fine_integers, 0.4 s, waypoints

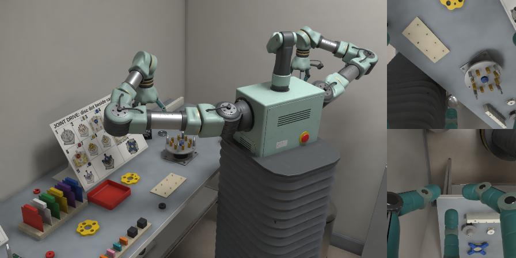R 332 -392 270, 0 0 -100, 0 100 0, 30, tips 0 -23 147, 20 11 146, -20 12 146. L 330 389 268, 1 0 -100, 94 34 0, 142, tips 0 82 147, 71 -41 147, -71 -41 147. Base. Camera -1024 949 1004, 77 -44 -47, -49 -87 1
33188,-39163,27016,4,31396,-73,3039,0,-2340,14651,2002,1123,14613,-2013,1160,14634,33000,38948,26840,18019,25677,37,14210,0,8201,14657,7109,-4104,14653,-7109,-4104,14653,0,0,0

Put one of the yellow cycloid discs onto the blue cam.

33193,-39142,27011,102,31354,-63,3036,0,-2318,14648,1882,1106,14607,-2015,1184,14632,33511,40701,26630,16035,26976,38,13295,0,7751,14757,6559,-3804,14803,-6559,-3804,14803,11,0,4
